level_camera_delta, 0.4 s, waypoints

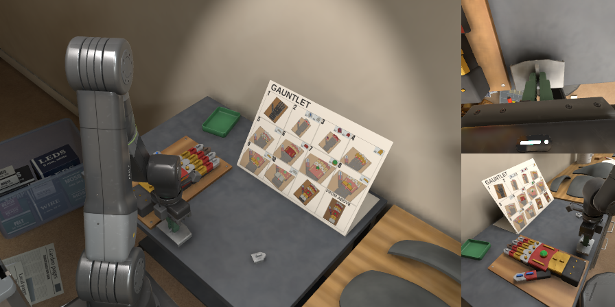R -164 1027 790, 0 100 0, 72 0 -69, 5. Base. Camera 1057, 0 69 73, 100 0 0

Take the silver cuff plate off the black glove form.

R501515498500500500515
